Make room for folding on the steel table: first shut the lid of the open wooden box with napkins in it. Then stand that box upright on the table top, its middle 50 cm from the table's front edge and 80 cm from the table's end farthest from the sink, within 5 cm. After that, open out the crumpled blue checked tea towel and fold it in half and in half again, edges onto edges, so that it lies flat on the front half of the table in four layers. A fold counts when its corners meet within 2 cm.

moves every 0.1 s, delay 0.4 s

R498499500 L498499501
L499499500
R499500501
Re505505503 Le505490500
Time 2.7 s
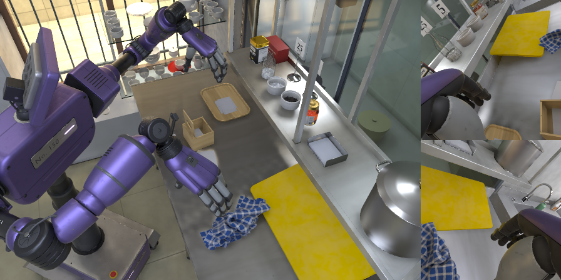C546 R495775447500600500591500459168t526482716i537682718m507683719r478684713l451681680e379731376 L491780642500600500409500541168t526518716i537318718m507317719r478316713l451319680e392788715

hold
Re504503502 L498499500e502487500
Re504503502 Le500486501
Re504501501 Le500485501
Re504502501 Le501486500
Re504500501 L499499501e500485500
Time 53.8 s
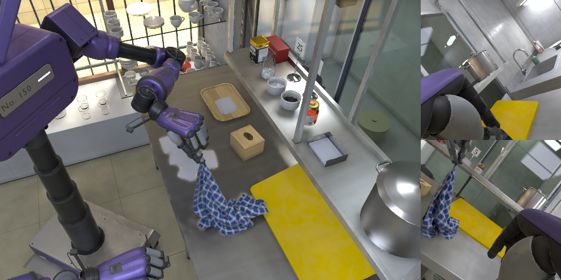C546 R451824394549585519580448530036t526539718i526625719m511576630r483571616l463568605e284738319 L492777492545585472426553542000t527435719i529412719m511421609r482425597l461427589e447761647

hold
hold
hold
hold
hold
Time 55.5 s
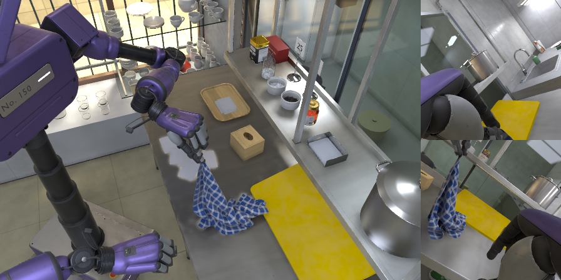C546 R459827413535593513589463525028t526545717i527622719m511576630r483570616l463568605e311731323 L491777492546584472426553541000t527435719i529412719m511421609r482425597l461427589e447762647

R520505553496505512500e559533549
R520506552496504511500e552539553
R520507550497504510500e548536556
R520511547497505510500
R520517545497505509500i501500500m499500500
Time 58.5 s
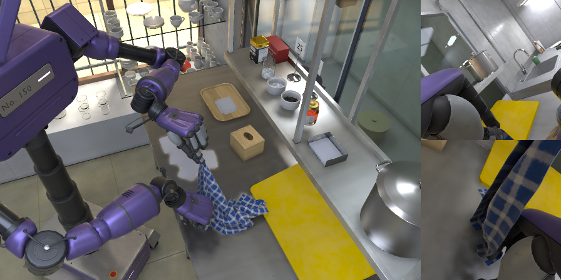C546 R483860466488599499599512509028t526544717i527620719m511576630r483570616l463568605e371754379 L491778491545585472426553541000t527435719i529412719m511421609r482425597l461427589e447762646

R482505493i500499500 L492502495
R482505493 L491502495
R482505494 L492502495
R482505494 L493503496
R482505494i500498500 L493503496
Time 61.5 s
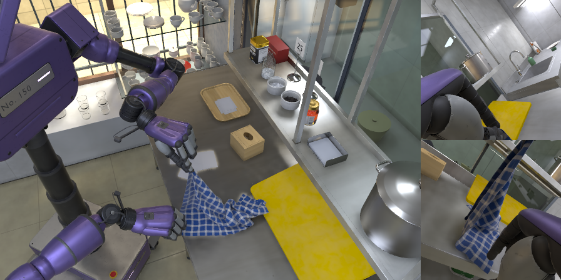C546 R461860457538592511591461510028t526544717i526621720m511576630r483570616l463568605e323780354 L480782484545585472426553542000t527435719i529412719m511421609r482425597l461427589e446770635

R497505500503500488500e473528521
R497505500502501492500e482522518
R498502500501501495500e493513513
R498501501
hold
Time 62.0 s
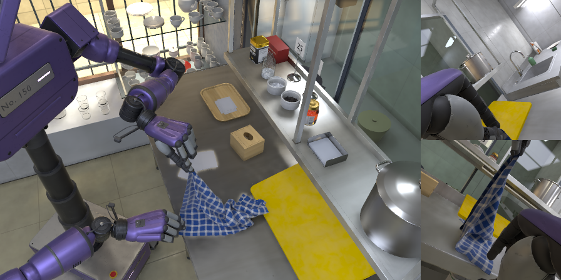C546 R461862457557580516580441509028t526544717i526621720m511576630r483570616l463568605e307793358 L480782484546585472426553541000t527435719i529412719m511421609r482425597l461427589e447770635

hold
hold
hold
hold
R499500500
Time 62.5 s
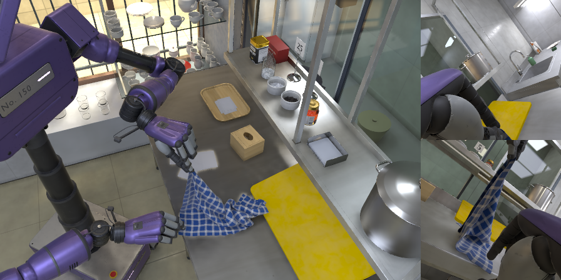C546 R461863457562577516577436507028t526544717i526621720m511576630r483570616l463568605e300798362 L480782484546585472426553541000t527435719i529412719m511421609r482425597l461427589e447770635

R502504500
R506508500
R508509502
R509507502
R510503503
R510500504
R509500504
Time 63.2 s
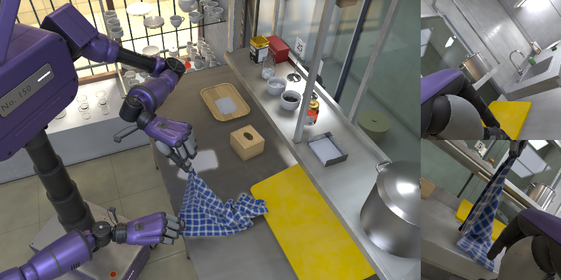C546 R463865457562577517577436507028t526544717i526621720m511576630r483570616l463568605e301799364 L480782484546585472426553541000t527435719i529412719m511421609r482425597l461427589e447770635

R508500503t500503500i500497500
R504499502t500502500i500496499m499500499r500500499l501500499
R499499500t500502500i500496500m499500500r499500500l501500500
R497500499t500501500r500500499
R497501499t500504499i500495499m500501497r500500497l500500497
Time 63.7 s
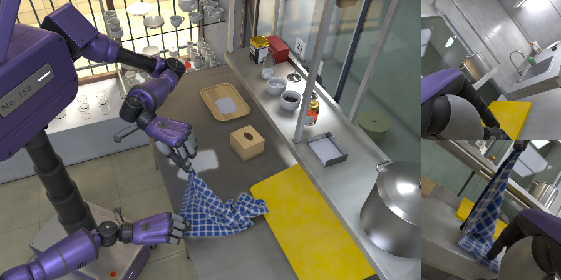C546 R469868459562577517577437507028t526544717i526621720m511576630r483570616l463568605e305801368 L480782484546585472426553541000t527435719i529412719m511421609r482425597l461427589e447770635

R497500499t500507499i500493498m500499494r500500495l501500495
R497499499t500502501i500496500m500501501r500500501l500500501
R496497500t500502501i500502501
R496495500t500505501
R497493499t500505500i499502500m500500502e510494496
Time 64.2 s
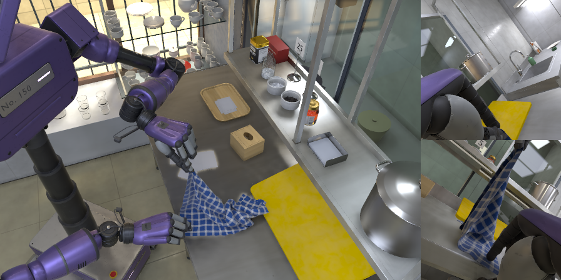C546 R469868458562577516577436507023t526547717i527617719m511576628r483570614l463568603e305801368 L480782484546585472426553541000t527435719i529412719m511421609r482425597l461427589e447770635

R497494499t500505500m500500501e510494496
R498496499t499505500e508497498
R497497499e506498500
R497497499t500505500e505498500
R497496499t500505500e505498501
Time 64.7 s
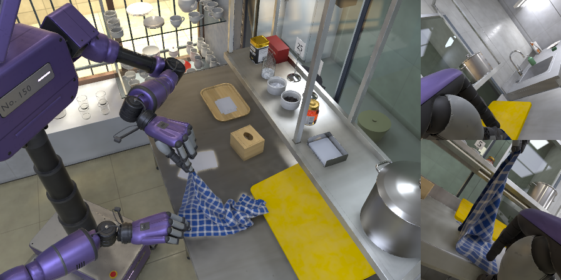C546 R468865458562576516577436507016t527554718i527617720m511576630r483570616l462568605e305800366 L480782484546585472426553541000t527435719i529412719m511421609r482425597l461427589e447770635

R497497500
R497497499t500504500
R497498499t500504500
R497498499t500504500
R498498500t500504500
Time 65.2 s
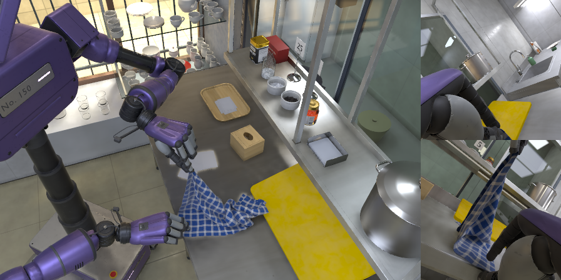C546 R466864457562577516577436507009t526562718i526617720m511576630r483570616l462568605e304799365 L480782484546585472426553541000t527435719i529412719m511421609r482425597l461427589e447770635

Rt500504500
Rt500504500
Rt500504500
Rt500501499i500497499l501500500
Rt500505498i500493499m500500497r500500498l501500498
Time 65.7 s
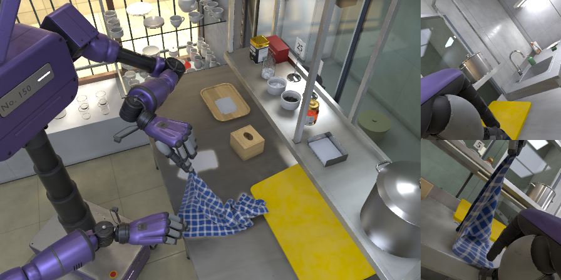C546 R466863456562577516577436507003t527568718i526617720m511576630r483570616l462568605e304798364 L480782484546585472426553541000t527435719i529412719m511421609r482425597l461427589e447770635

Rt500505498i500493499m500500495r500500495l501501495
Rm500499494r500500495
Rm500500495r500500495l501501496
Ri500498500m500500495r500501496l500501496
Rt501504499m500501496r500501496
Ri500499500r499502497
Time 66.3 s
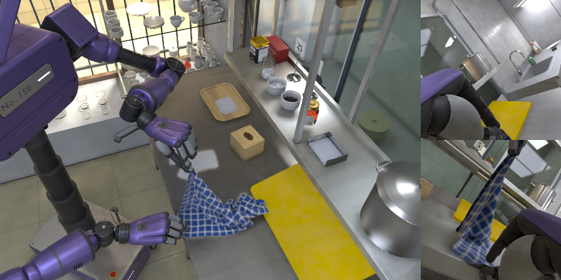C546 R466863456562577516577436507000t526571717i527611719m511576626r483570612l463569601e304798364 L480782484546585472426553541000t527435719i529412719m511421609r482425597l461427589e447770635

hold
Rt501504499
Rm500500499
Ri500499500
hold
hold
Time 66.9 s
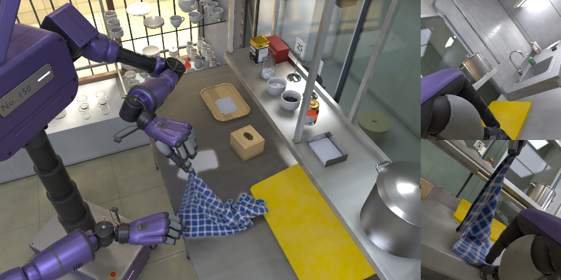C546 R465863456562577516577436507000t526573717i528607719m512577619r482572606l462570596e304798364 L480782484546585472426553541000t527435719i529412719m511421609r482425597l461427589e447770635

Rt500504499
hold
hold
hold
Rt501504499
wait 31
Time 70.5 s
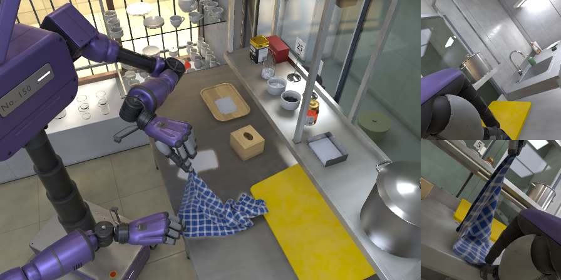C546 R465863456562577516577436507000t526574717i528607719m512577619r482572606l462570596e304798364 L480782484546585472426553541000t527435719i529412719m511421609r482425597l461427589e447770635

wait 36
R501499502r500501499l501500499
R502499503m500500498r500501498l501500498
R502500503
R503501503m500500499r500500499l501500500
R504502504t501500500i499499500m499500503r500499503l501499502
R504502504t501491501m499499508r500501505l500499503
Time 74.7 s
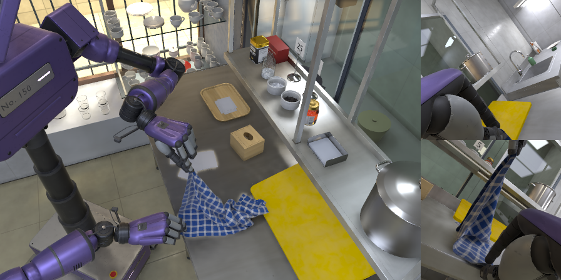C546 R465863456562577516577436507000t526574717i528607719m512577619r482572606l462570596e304798364 L480782484546585472426553542000t527435719i529412719m511421609r482425597l461427589e447770635

R505503505t502485501i500499501m499499509r500500507l500499503
R505505505t503484501m500500509r499501506l500499503
R503504504t502486500i499502501m500500504r500500504l501500503
R501501503i499502500m500501503r500499503l501500503
R500500503t501491500i499505500l501500503
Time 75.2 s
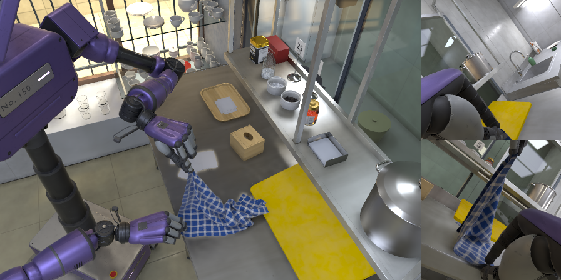C546 R466863457562577516577436507000t524572717i527607719m511576621r483572607l462570597e304799364 L480782484546585472426553542000t527435719i529412719m511421609r482425597l461427589e447770635

R501501502t500498500l501500503
R501501502t500498500i500506500r500499501
R501501502i499505500r500499501l501500502
R500500503t499497500i499506500m500499500
R500500503t499500500i500501500m499499500
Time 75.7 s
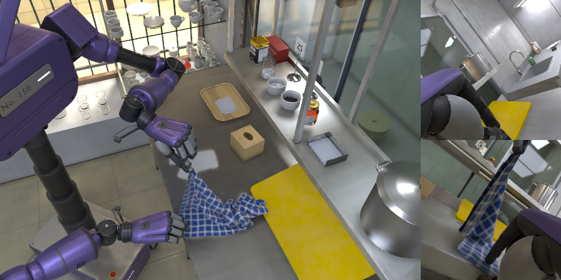C546 R468865459562577517577436508015t527551718i527609720m511577630r483572614l462569602e305800367 L480782484546585472426553542000t527435719i529412719m511421609r482425597l461427589e447770635

Rt500501500
R498499499t500501500i501497500
R497497498t501504499i501497499m499500499r500500499l500500499
R497497499t501507499i501495499m499500495r500501495l500500496
R497497500t501508499i501495499m499499494r500500495
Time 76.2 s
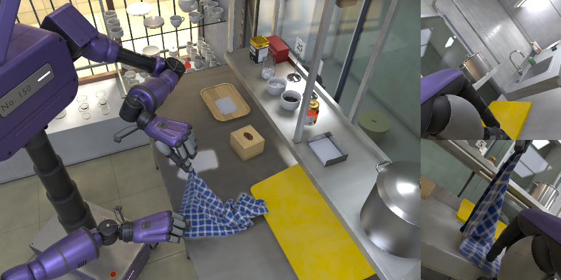C546 R469866460562577517577436507022t526548718i527615720m511576631r483570616l463569604e306801368 L480782484546585472426553541000t527435719i529412719m511421609r482425597l461427589e447770635

R497498499t500501501i500501501m499500501r500500502l500500501
R497497498t499496501i500500501
R497497499i500499501
R496497499t500497500i501496500m499500501l501500501
R496497499i501495500e508496498
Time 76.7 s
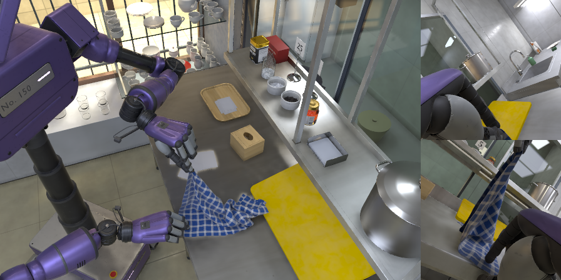C546 R468865459562577516577436507011t527555717i529608718m510576626r483571611l463569601e305801367 L480782484545585472426553541000t527435719i529412719m511421609r482425597l461427589e447770635

R496497499i501495500m499500501e508496497
R497497499i501495500m499500501e507498499
R497498499i501495500e506499500
R497497499i501495500m499500500e505498501
R497497500i501495500e506498501
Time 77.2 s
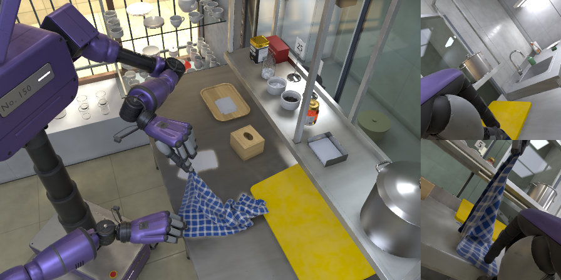C546 R466864458562576516577436507015t526550718i530606720m508576629r483571616l463569604e304799365 L480782484546585472426553541000t527435719i529412719m511421609r482425597l461427589e447770635

R497497500i500495500e506499501
Ri500495500
Ri500495500
Rt500502500
Rt500506499i500497498m501500499r500500498l500500499
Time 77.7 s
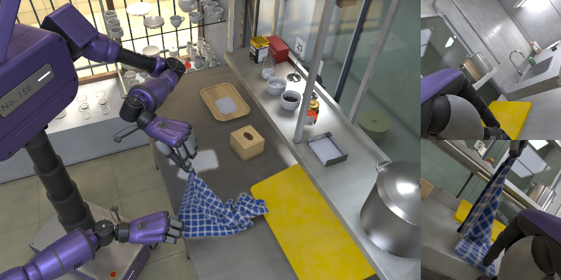C546 R465863457562577516577436507011t526550718i532599720m507576630r483571616l463569604e304799364 L480782484546584472426553541000t527435719i529412719m511421609r482425597l461427589e447770635

Rt500505500i500498500m501500500r500500499l500499500
Rt500506500i499499500
Rt500505501i499498501m501500500r500500501l501500501
Rt500506500i499496499
Rt500506500m501500500
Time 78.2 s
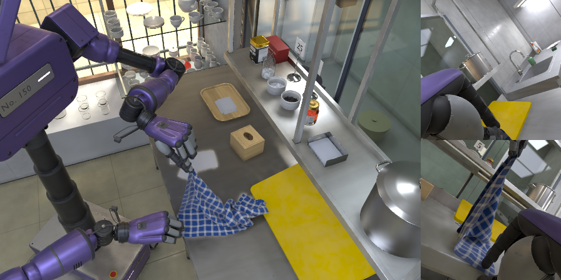C546 R465863457562577516577436507006t526552718i532592720m507576630r483571616l463569604e304799364 L480782484546585472426553541000t527435719i529412719m511421609r482425597l461427589e447770635

Rt500507500
Rm501500500
Rt500504499i499500500
Rt500509497i500495498m501500497r500500497l500500498
Rt501513496i501491497m501499494r500500495l501500495
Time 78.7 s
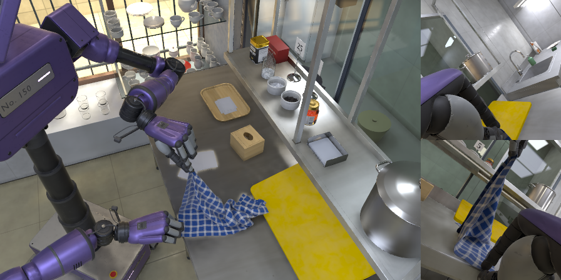C546 R465863457562577516577436507000t527560718i531586719m509576630r483571616l463568605e304799364 L480782484546585472426553541000t527435719i529412719m511421609r482425597l461427589e447770635

Rt501515496i501490496r500500495
Rm501500494r500500495l501501496
Rm500500494r500500495l501501496
Rm500500494r499501495l501501496
R500495501m500500495r499501495l501501496
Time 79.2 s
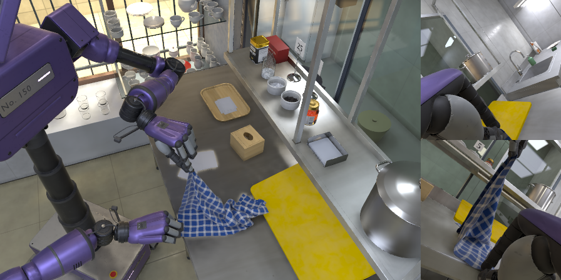C546 R465863457562577516577436507000t526562718i530585718m511575625r483570611l463568600e304799364 L480782484546585472426553541000t527435719i529412719m511421609r482425597l461427589e447770635

R502486501m500500495r499501495l500501496
R503477502m500500495r500501495l500501496 L499498501
R503473503m500501495r500501495l500501496 L500497502
R502471505r500502496l500501497e521484490 L501495503
R502471505m500502498l500502498 L502493504
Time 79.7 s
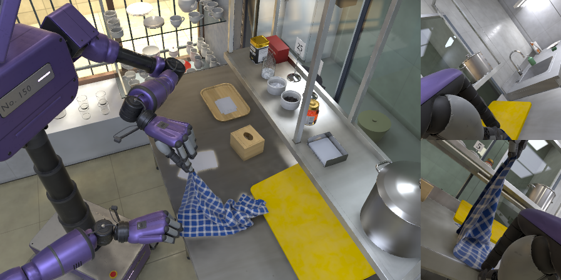C546 R465861457562576517577436507000t526562718i530584718m511575617r483571605l463570595e304798364 L480782484546585472426553542000t527435719i529412719m511421609r482425597l461427589e447770635

R501466507499499501500m500503498r499503498l500502498 L506489507500501500500
R498461511 L510484510
R497456513r499503499e525479490 L514478514
R496455514499500501500 L516475516500501500500
R496455514 L517475516e506476518
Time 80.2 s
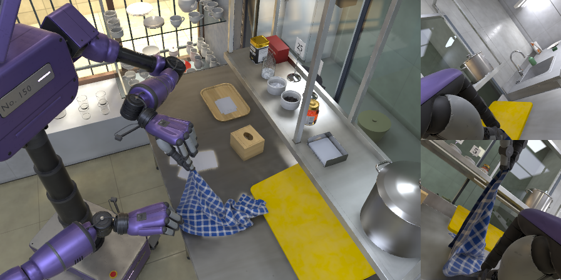C546 R467845459562577516577436507000t526561718i530583718m511578611r483573599l462573590e310791358 L482780485545585472427553542000t527435719i529412719m511421609r482425597l461427589e447768637

R495456516499499502500 L517474516500501499500
R495455516e528477495 L517474517
R495454515499499501500 L516474517
R496455515499499501500 L517474517
R495455515499499502500e529477499 L517474516500501499500
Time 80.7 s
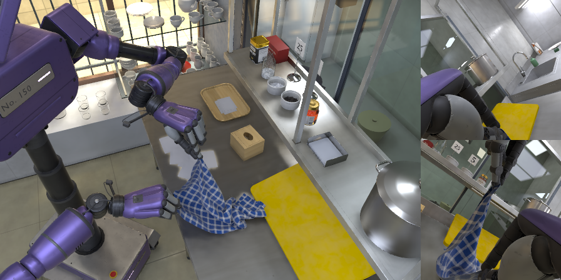C546 R465821466561578515578438508000t526561718i530583718m511579610r482575598l461574589e320782354 L491767493545585471427553544000t527435719i529412719m511421609r482425597l461427589e450756647

R495455515e530475499 L517474516
R496454515499499501500e529476501 L517475517
R496455515e529477503 L517474517499500499500
R495454515499500501500e529476504 L517475517499501499500
R495455516499500502500e529475505 L516474516
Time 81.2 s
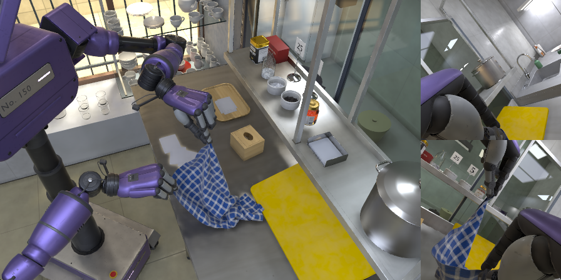C546 R462800473559579515579439509000t526561718i530583718m511579610r482575598l461574589e330774353 L500755501545585471428553545000t527435719i529412719m511421609r482425597l461427589e450747656

R495454516e529474506 L517474517
R495454515499499501500 L517474517500500499500
R495455514498499501500 L517474516500501499500
R495454515e527472509 L517474517
R495454516499500501500e527470509 L517474517499501499500
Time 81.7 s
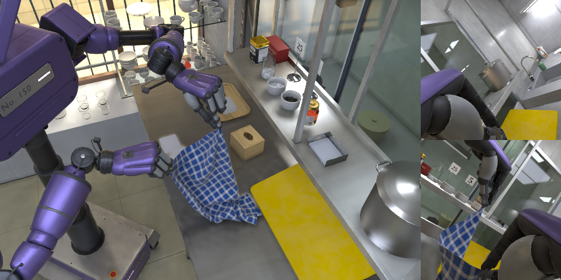C546 R460774481557581514580441510000t526561718i530583718m511579610r482575598l461574589e347761356 L511741511545584470429554546000t527435719i529412719m511421609r482425597l461427589e448735667

R495454516499500501500e525470510 L516475517
R495455515499500501500e524469512 L517473517
R495455514499500501500 L517474517499500499500
R495455515498499501500 L516474516
R495454516e519470512 L517474516499501498500e502492499
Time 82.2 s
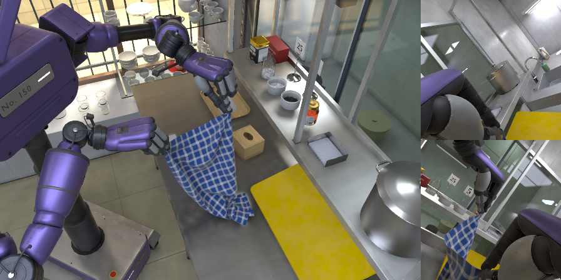C546 R458752488556582513581443512000t525561718i530583718m511579610r482575598l461574589e359749360 L520729519544585470430553548000t527435719i529412719m511421609r482425597l461427589e446728672

R494455516499500501500e518469512 L517474517
R494455515e515471511 L517474518
R494455515499500501500e514472512 L516473517499500499500
R494455514e512472512 L516474516
R495457514499500500500e510474511 L516475516500500499500
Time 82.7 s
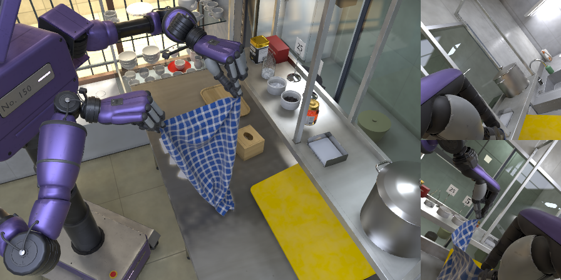C546 R455726496554584512583445513000t525561718i530583718m511579610r482575598l461574589e376728371 L531714528544584469432554549000t527435719i529412719m511421609r482425597l461427589e444719678

R495463512499500500500e506472506 L514479514500500498500
R496473510e499468494 L509484510
R497483506e495478490 L504491506499500499500
L501493502
hold
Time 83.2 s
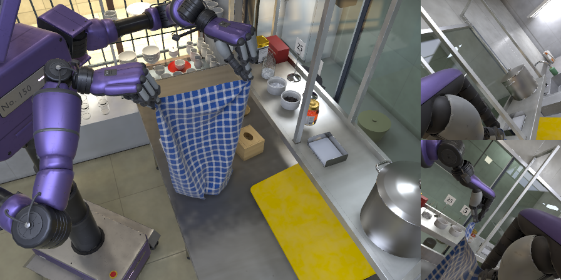C546 R453706502552585511584447514000t525561718i530583718m511579610r482575598l461574589e384713380 L540702536544584469432554550000t528435719i529412719m511421609r482425597l461427589e443715679

L499500500
hold
hold
hold
hold
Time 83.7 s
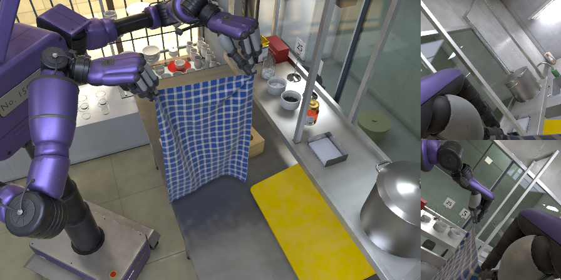C546 R452700504552585510584447514000t525561718i530583718m511579610r482575598l461574589e384700381 L542699538544584468433555550000t528435719i529412719m511421609r482425597l461427589e443713680

hold
hold
hold
hold
hold
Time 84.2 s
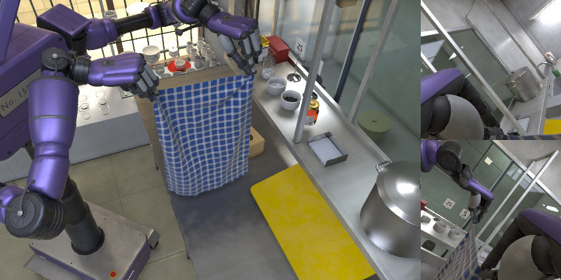C546 R452700504552585511583447514000t525561718i530583718m511579610r482575598l461574589e384700380 L542699538545584468433555550000t528435719i529412719m511421609r482425597l461427589e443713680

hold
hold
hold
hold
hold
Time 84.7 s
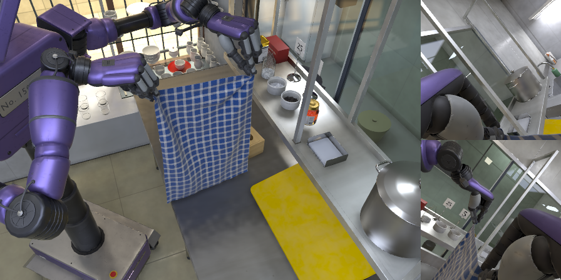C546 R452700504552585511583447514000t525561718i530583718m511579610r482575598l461574589e384700380 L542699538545584468433555550000t528435719i529412719m511421609r482425597l461427589e443713680

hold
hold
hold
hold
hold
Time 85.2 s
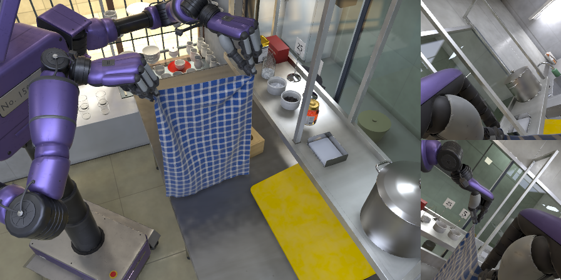C546 R452700504552585511583447514000t525561718i530583718m511579610r482575598l461574589e384700380 L542699538545584468433555550000t528435719i529412719m511421609r482425597l461427589e443713680

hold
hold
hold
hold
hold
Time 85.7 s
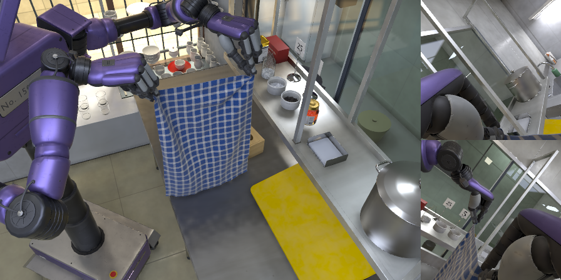C546 R452700504552585511583447514000t525561718i530583718m511579610r482575598l461574589e384700380 L542699538545584468433555550000t528435719i529412719m511421609r482425597l461427589e443713680

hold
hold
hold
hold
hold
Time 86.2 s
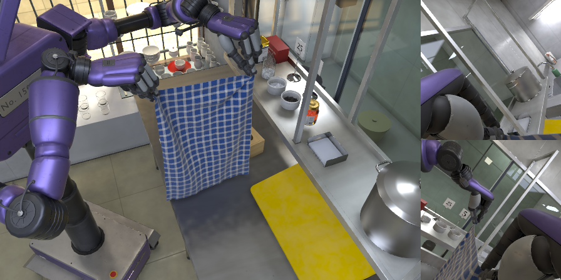C546 R452700504552585511583447514000t525561718i530583718m511579610r482575598l461574589e384700380 L542699538545584468433555550000t528435719i529412719m511421609r482425597l461427589e443713680

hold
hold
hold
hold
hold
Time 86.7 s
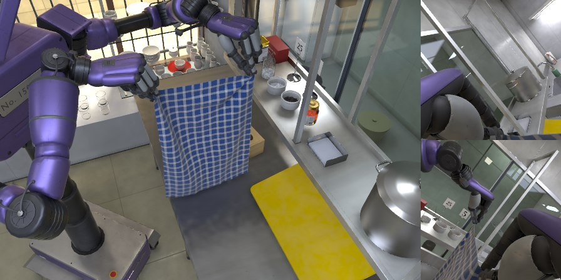C546 R452700504552585511583447514000t525561718i530583718m511579610r482575598l461574589e384700380 L542699538545584468433555550000t528435719i529412719m511421609r482425597l461427589e443713680

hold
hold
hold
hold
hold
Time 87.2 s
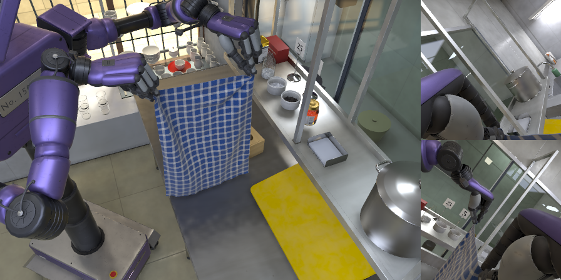C546 R452700504552585511583447514000t525561718i530583718m511579610r482575598l461574589e384700380 L542699538545584468433555550000t528435719i529412719m511421609r482425597l461427589e443713680

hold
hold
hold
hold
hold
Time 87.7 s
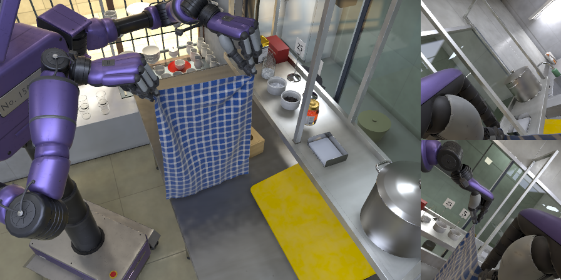C546 R452700504552585511583447514000t525561718i530583718m511579610r482575598l461574589e384700380 L542699538545584468433555550000t528435719i529412719m511421609r482425597l461427589e443713680

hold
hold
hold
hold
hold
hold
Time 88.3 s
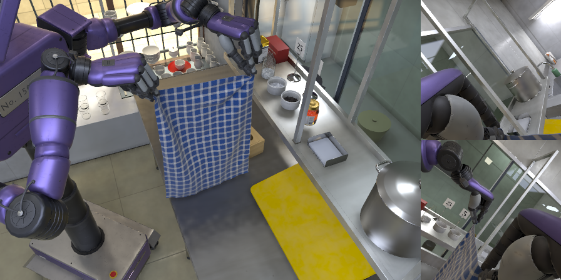C546 R452700504552585511583447514000t525561718i530583718m511579610r482575598l461574589e384700380 L542699538545584468433555550000t528435719i529412719m511421609r482425597l461427589e443713680

R500503494 L500504493
R502508486 L503510485
R505513478 L505517478
R506515475 L506518476
R505516476 L505519476
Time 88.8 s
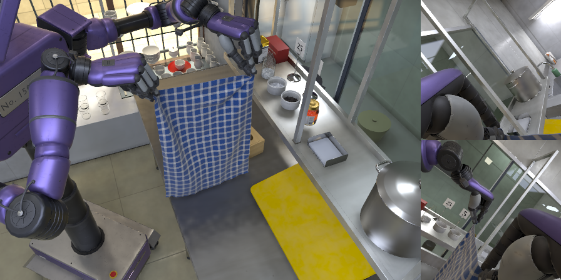C546 R453700504552585511583447514000t525561718i530583718m511579610r482575598l461574589e384700380 L542699538545584468433555550000t528435719i529412719m511421609r482425597l461427589e443713680

R504516478 L505518478
R505519477500501500500 L505521477
R507523475500502501500e478525473 L506525474
R508527473500503501500e477525474 L508529472
R508529473e475527475 L508530472
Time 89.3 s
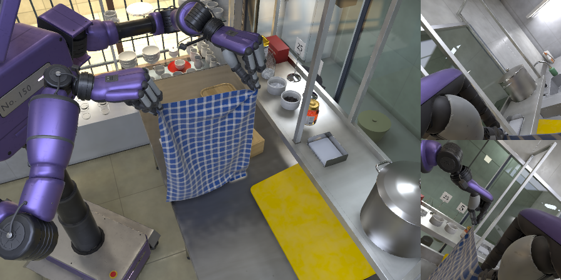C546 R456708492552585511583447514000t525561718i530583718m511579610r482575598l461574589e378708370 L546709526544584469432554550000t528435719i529412719m511421609r482425597l461427589e448718672

R507529473500503500500e475529478 L507528473
R506530473500503501500e475526479 L506529473
R507529474501503500500 L507529473
R509530473500504501500 L507531473
R509531473500504501500 L508531473e508521467
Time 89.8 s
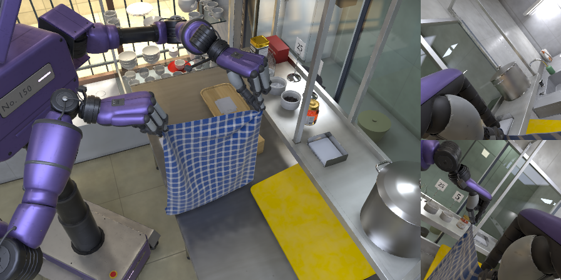C546 R461722477552585509584447512000t525561718i530583718m511579610r482575598l461574589e368719358 L551724511544584469432554550000t528435719i529412719m511421609r482425597l461427589e454726661

R508530474500503500500 L508530473e507521467
R507529473500503500500 L507529473498499498500e506522466
R506529473500503500500 L506530473
R507529473500503500500 L507530473
R508530473500503500500e479516491 L508530473
